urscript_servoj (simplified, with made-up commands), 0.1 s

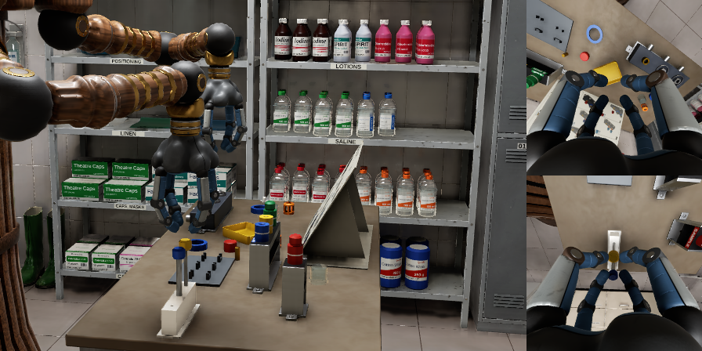R joints 58 78 -97 130 76 -92 115, 516 -207 192, 0 0 -100, 74 -68 0, 35, tips 0 -28 179, 27 0 179, 0 27 179, -28 0 178. L joints 75 81 -90 136 83 -97 45, 478 318 259, 0 0 -100, -96 27 0, 40, tips 0 30 179, 30 0 178, 0 -30 178, -30 0 179. Torso joints 413. Base. Camera 872 -1638 601, -14 97 -21, 99 14 1
right: servoj([1.0100, 1.3538, -1.6982, 2.2606, 1.3193, -1.6132, 2.0005])
right: rq_move(209)
right: set_thumb([0.000, -0.028, 0.179])
right: set_index([0.027, 0.000, 0.179])
right: set_middle([0.000, 0.027, 0.179])
right: set_ring([-0.028, 0.000, 0.178])
left: servoj([1.3005, 1.4053, -1.5629, 2.3709, 1.4556, -1.6968, 0.7858])
left: rq_move(203)
left: set_thumb([0.000, 0.030, 0.179])
left: set_index([0.030, 0.000, 0.178])
left: set_middle([0.000, -0.030, 0.178])
left: set_ring([-0.030, 0.000, 0.179])
set_torso([0.413])
set_base([0.000, 0.000, 0.0000])

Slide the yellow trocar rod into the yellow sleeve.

right: servoj([1.0145, 1.3434, -1.7145, 2.2573, 1.3013, -1.6066, 1.9958])
right: rq_move(208)
right: set_index([0.028, 0.000, 0.179])
right: set_ring([-0.027, 0.000, 0.179])
left: rq_move(202)
left: set_index([0.029, 0.000, 0.178])
